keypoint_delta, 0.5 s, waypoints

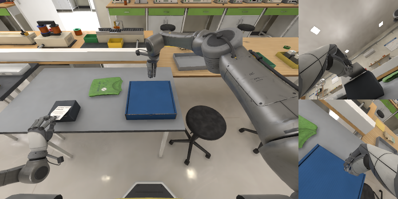R 10 490 638, 0 95 -31, 0 31 95, 0, tips 18 47 133, 25 58 136, 6 54 135, -12 55 131. L -490 519 316, -9 18 98, 2 98 -18, 0, tips 18 -45 134, 25 -56 136, 6 -58 135, -12 -53 130. Base. Head 0 49. Camera 623, 0 75 66, 100 0 0

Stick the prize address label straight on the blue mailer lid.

R500500500t500502500i500498499m500499499 L506494500500496500500496500t500486495i498510496m500505498r500500500 B500500500
